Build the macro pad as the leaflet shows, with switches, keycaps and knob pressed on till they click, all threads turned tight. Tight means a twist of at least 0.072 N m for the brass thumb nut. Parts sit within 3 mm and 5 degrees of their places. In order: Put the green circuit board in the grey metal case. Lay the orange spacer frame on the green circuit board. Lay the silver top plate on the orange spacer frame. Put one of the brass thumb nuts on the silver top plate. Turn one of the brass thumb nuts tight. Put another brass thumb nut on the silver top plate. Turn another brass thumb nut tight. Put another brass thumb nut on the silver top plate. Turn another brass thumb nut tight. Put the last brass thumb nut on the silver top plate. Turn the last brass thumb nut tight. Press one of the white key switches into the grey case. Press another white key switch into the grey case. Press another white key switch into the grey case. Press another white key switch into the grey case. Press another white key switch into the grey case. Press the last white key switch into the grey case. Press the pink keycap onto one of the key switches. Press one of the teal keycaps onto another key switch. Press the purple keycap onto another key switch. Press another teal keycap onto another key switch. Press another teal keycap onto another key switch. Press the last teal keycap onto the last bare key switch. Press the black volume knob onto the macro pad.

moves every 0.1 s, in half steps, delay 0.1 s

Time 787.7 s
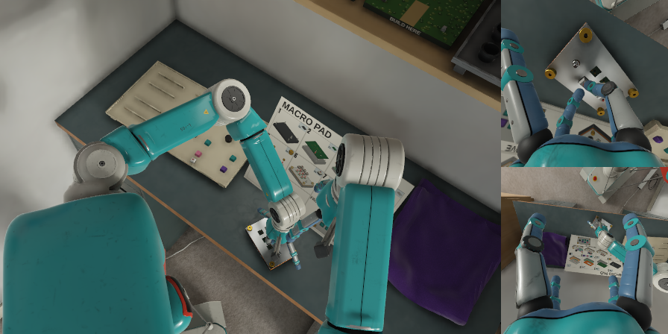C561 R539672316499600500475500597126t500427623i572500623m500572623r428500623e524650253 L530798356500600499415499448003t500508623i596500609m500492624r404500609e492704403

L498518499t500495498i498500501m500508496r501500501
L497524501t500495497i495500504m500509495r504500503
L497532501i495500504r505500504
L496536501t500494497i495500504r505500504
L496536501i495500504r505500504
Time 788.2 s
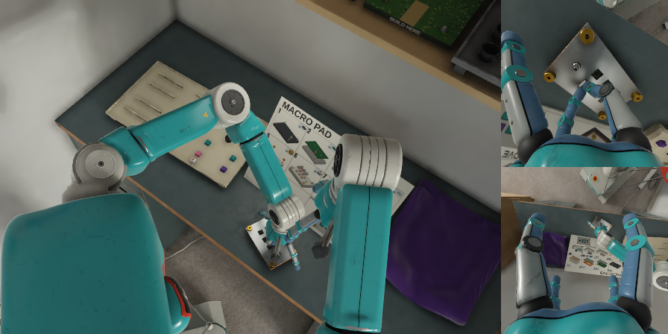C561 R538671316499600500475500597126t500427623i572500623m500572623r428500623e524650253 L530801356501600499415500448000t500506623i592500612m500494623r407500611e492706402

Li494500504r505500504
hold
Li496500503r503500502
L496522501t500495498i499500501m500507497r501500500e504508493
L496498501t500501499i504500497m500500499r496500497
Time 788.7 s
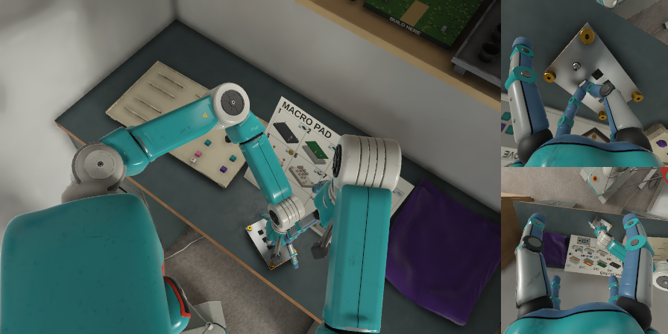C561 R538672316499600500475500597126t500427623i572500623m500572623r428500623e524650253 L530801356501600499415500448000t500506623i585500617m500494623r413500616e492706402

L496476501499494502500t500507500i509500493m500493500r491500493
L498460499500484500500t500510500i510500492m500490500r491500493
L489450507501472498500i508500494
L473448519501460498500
L451454541500446500500
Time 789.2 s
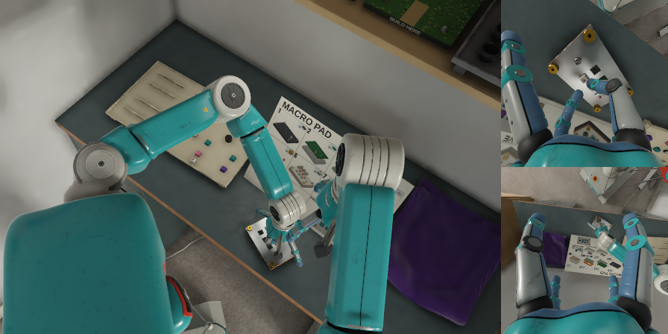C561 R539672316499600500475500597126t500427623i572500623m500572623r428500623e524650253 L529794356500600499421499439014t500514623i594500610m500487623r405500610e492701404

L423472564500432500500m500499500
L404488579500422500500
L396494583500418500500
L398496585502418501500
L401498586502418501500e389478551
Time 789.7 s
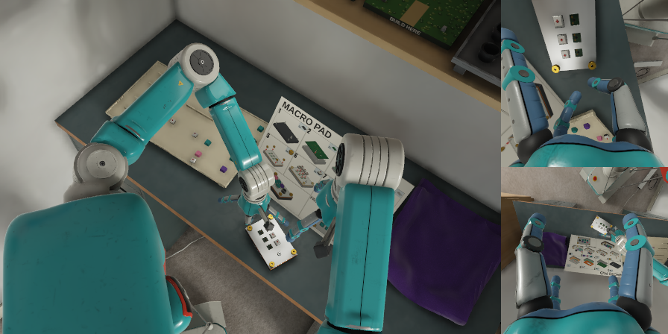C561 R539672316499600500475500597126t500427623i572500623m500572623r428500623e524650253 L509788373501600499472499404018t500516623i596500608m500484623r404500609e471694421

L403498589500418500500e385470539
L406498590500420500500e387468527
L411498596499418502500e388466517
L416498599499418502500e395462507
L424500600502422501500e410462499
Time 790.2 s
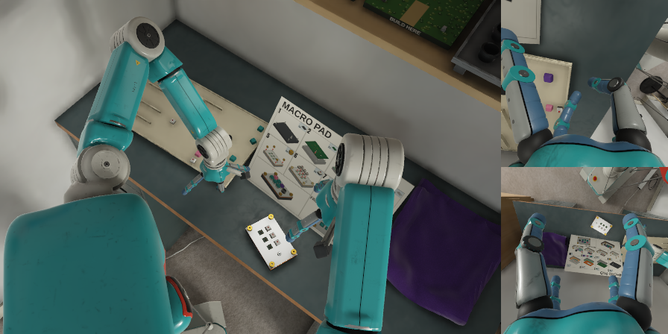C561 R539672316499600500475500597126t500427623i572500623m500572623r428500623e524650253 L484788398500600500547499412018t500516623i596500608m500484623r404500609e440686431

L431502598502426501500
L447506580500444500500
L465514550500470500500
L482514524500490500500
hold
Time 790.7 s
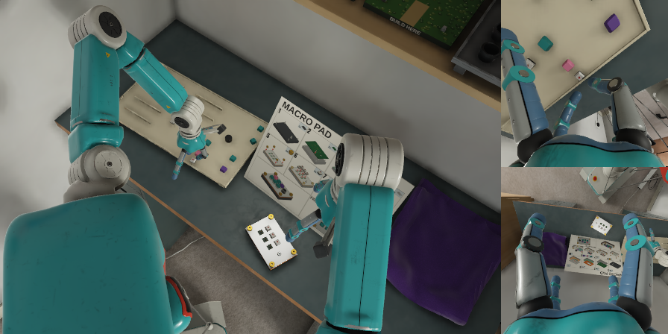C561 R539672316499600500475500597126t500427623i572500623m500572623r428500623e524650253 L468790420500600500587500450018t500516623i596500608m500484623r404500609e424679430

hold
hold
hold
L500498500
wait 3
L500510500503500499500
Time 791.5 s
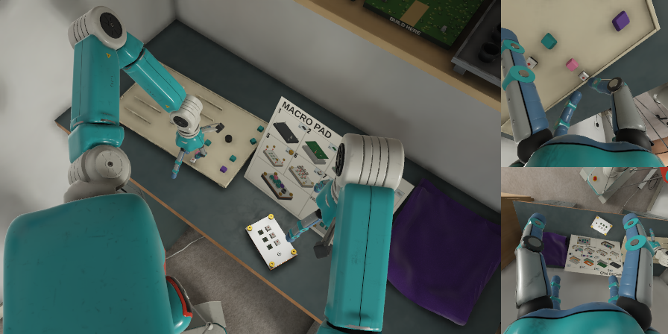C561 R539672316499600500475500597126t500427623i572500623m500572623r428500623e524650253 L468791421500600500587500451018t500516623i596500608m500484623r404500609e424680430

L500522500505500497500
L497532501507500498500
L497536501507500498500
L497530501
L500520500501500498500
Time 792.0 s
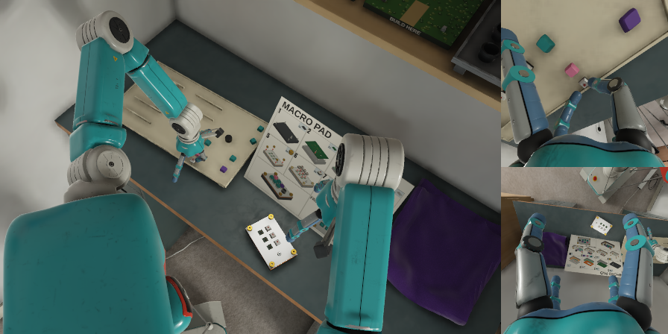C561 R539672316499600500475500597126t500427623i572500623m500572623r428500623e524650253 L468797421502600504587501451018t500516623i596500608m500484623r404500609e427684431

L500510500
hold
hold
Lt500496500m500504500
Lt500495500m500505500
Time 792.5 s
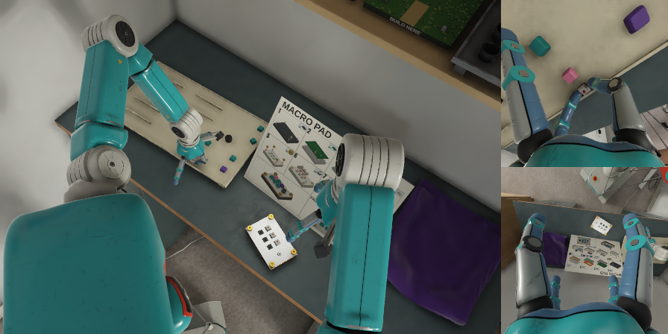C561 R539672316499600500475500597126t500427623i572500623m500572623r428500623e524650253 L468801421502600504587500451018t500516623i596500608m500484623r404500609e429686431

Lt500495500m500505500
Lt500495500m500506500
Lt500497498m500505497
Lt500496497i497500503m500508495r504500504
L497498501i495500504r505500504
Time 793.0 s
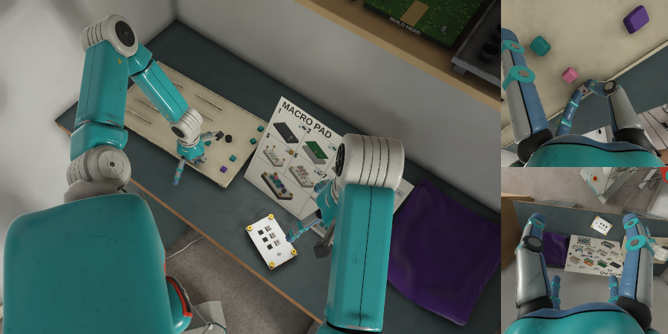C561 R539672316499600500475500597126t500427623i572500623m500572623r428500623e524650253 L468800421502600504587500451011t500512624i596500609m500488624r404500609e429686431

L498488499t500493497i494500505m500509496r505500504
L498478499m500508497r505500504
L500474500i495500504r505500504
L500476500
L500484500
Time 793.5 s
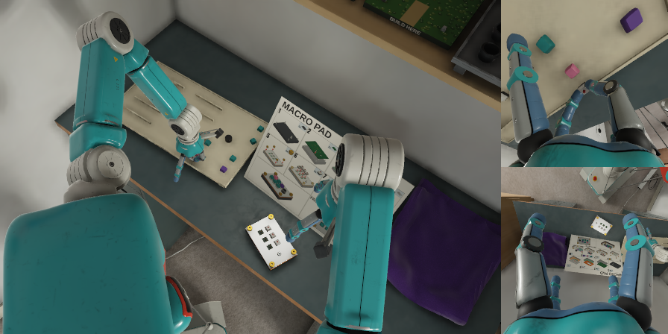C561 R539672316499600500475500597126t500427623i572500623m500572623r428500623e524650253 L468797421502600504587500451010t500511623i589500614m500488624r412500615e427684431

Li500500499r501500500
hold
Lt500495498i500500499
L499496497500502500500i496500503r503500502
L502488492500510500500
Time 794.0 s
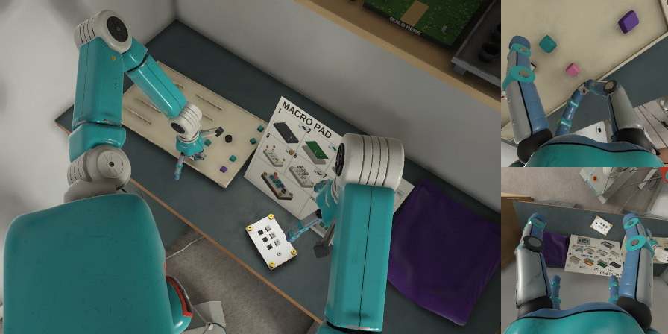C561 R539672316499600500475500597126t500427623i572500623m500572623r428500623e524650253 L468796421502600504587500451010t500511623i587500615m500488624r414500616e426683430

L510478482500524500500
L528476457500546500500
L548480429500568500500t500494497i500500499m500509496
L560490410500582500500e561524505
L567496402501590498500e584528501
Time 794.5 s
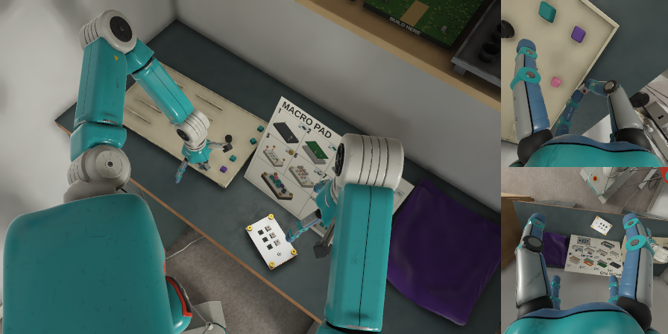C561 R539672316499600500475500597126t500427623i572500623m500572623r428500623e524650253 L475791410504600503560500420010t500511624i583500618m500488624r417500618e428683431

L573498401501594498500i499500500
L578498405500594500500
L584498407498594499500
L585496411498594499500
L586498414500594500500e612514458
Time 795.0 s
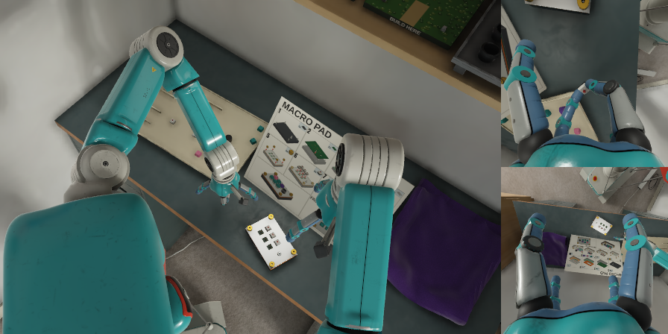C561 R539672316499600500475500597126t500427623i572500623m500572623r428500623e524650253 L496791384506600499478500402010t500511624i582500618m500488624r417500618e454691429

L587500416500592500500e611510447
L581508423498586499500e598514443
L569518436498574499500e578520447
L542526461498548499500e550522461
L518526483499524497500e526520477
